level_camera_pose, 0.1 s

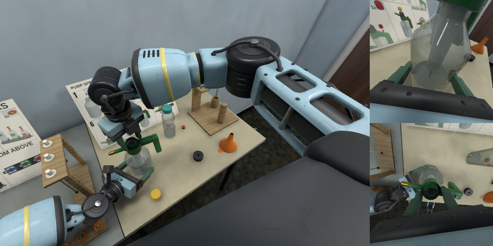R -172 420 306, 0 100 1, 61 -1 80, 48. L -176 580 303, 41 36 84, 90 -1 -43, 91. Base. Head -24 47. Camera 1385, 0 74 68, 100 0 0
R457605327500600501561499580048 L456645326541536584590499457091 B500500500 E500500

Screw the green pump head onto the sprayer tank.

R457605326500600501561499580008 L456645326541536584590499456084
